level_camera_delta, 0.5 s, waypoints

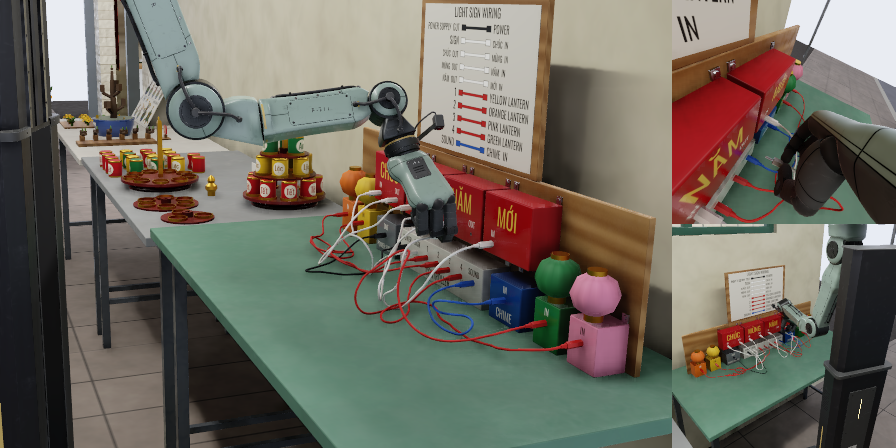R 192 413 1620, 15 96 25, 38 17 -91, 0, tips 21 46 129, 25 67 132, 8 54 76, -14 52 67. Base. Camera 546, 0 23 97, 100 -2 0

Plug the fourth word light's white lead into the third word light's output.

R516505509500500500500t503517490i504481486m500500500r500500500 B500500500
